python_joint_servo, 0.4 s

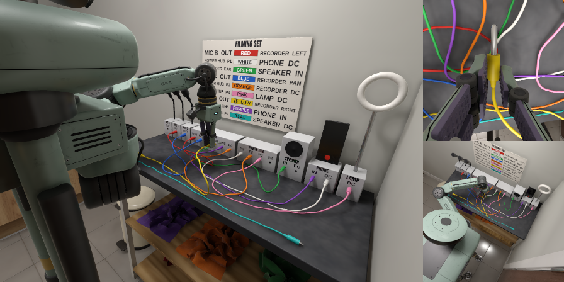R joints -70 105 65 120 -113 -99 -45, 615 34 962, 9 -3 -100, -19 -98 1, 13. Torso joints 584. Base. Camera 59 -414 1252, 73 58 -37, 63 -78 3
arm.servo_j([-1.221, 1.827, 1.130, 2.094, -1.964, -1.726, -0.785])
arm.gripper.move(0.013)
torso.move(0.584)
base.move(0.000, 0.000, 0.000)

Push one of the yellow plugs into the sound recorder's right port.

arm.servo_j([-1.303, 1.772, 1.262, 1.975, -1.821, -1.681, -0.683])
arm.gripper.move(0.000)
